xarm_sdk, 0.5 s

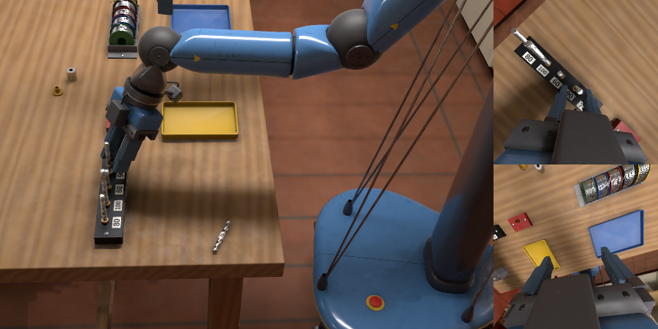R 631 4 191, 0 0 -100, 0 -100 0, 94. L 676 334 49, 34 30 -89, 67 -75 0, 32. Camera 420 1193 925, 2 -71 -71, -99 -8 6
right.set_servo_cartesian([630.7, 4.3, 191.1, 180.0, 0.0, 0.0])
right.set_gripper_position(850)
left.set_servo_cartesian([676.4, 334.4, 48.9, 180.0, -27.1, 41.8])
left.set_gripper_position(293)

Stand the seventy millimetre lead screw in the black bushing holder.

right.set_servo_cartesian([630.5, 4.3, 191.3, 180.0, 0.0, 0.0])
left.set_servo_cartesian([669.0, 336.3, 52.8, 183.2, -27.2, 37.6])
